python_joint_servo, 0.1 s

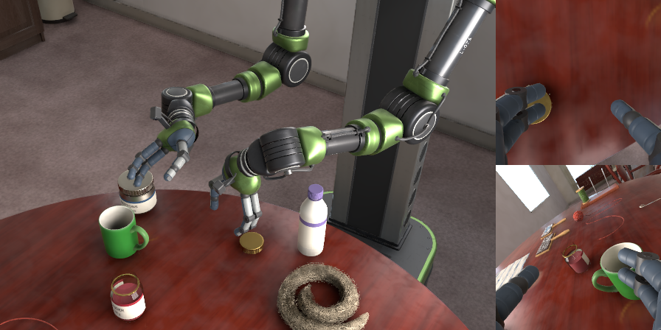R joints 20 -1 99 94 -63 34, 647 -259 164, 97 13 -21, 2 -90 -44, 84, tips 0 -51 145, 12 50 147, -12 50 147. L joints -26 24 81 44 -82 100, 579 -118 63, 18 -19 -97, -24 -96 14, 69, tips 0 44 146, 12 -42 147, -12 -42 147. Torso joints 566. Camera 1340 385 950, -66 -40 -63, -51 86 0
right.servo_j([0.356, -0.022, 1.728, 1.639, -1.095, 0.588])
right.gripper.move(0.084)
right.move_thumb(0.000, -0.051, 0.145)
right.move_index(0.012, 0.050, 0.147)
right.move_middle(-0.012, 0.050, 0.147)
left.servo_j([-0.450, 0.413, 1.413, 0.772, -1.426, 1.749])
left.gripper.move(0.069)
left.move_thumb(0.000, 0.044, 0.146)
left.move_index(0.012, -0.042, 0.147)
left.move_middle(-0.012, -0.042, 0.147)
torso.move(0.566)

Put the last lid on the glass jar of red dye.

right.servo_j([0.268, -0.085, 1.632, 1.804, -0.961, 0.088])
left.servo_j([-0.408, 0.469, 1.383, 0.672, -1.580, 1.951])
